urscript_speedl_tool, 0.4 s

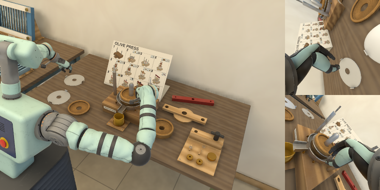R 16 784 945, -4 97 24, -21 -24 95, 20, tips 13 24 104, 19 56 105, 4 57 105. L -444 812 1236, -3 92 39, -100 -5 5, 10, tips 13 -23 104, 13 -55 105, 6 -36 62. Base. Camera 1720, 3 62 78, 100 -5 0

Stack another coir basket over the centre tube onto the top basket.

speedl(in_tool([-0.132, -0.201, 0.017, 0.03, 0.00, 0.02]), a=5) # right
rq_move(169) # right
set_thumb([0.000, -0.003, 0.000]) # right
set_index([0.000, 0.000, 0.000]) # right
set_middle([0.000, 0.000, 0.000]) # right
speedl(in_tool([-0.124, 0.097, 0.147, 0.10, -0.57, 0.32]), a=5) # left
rq_move(223) # left
set_thumb([0.000, 0.000, 0.000]) # left
set_index([0.000, 0.000, 0.000]) # left
set_middle([0.000, 0.000, 0.000]) # left
set_base([0.000, 0.000, 0.000])
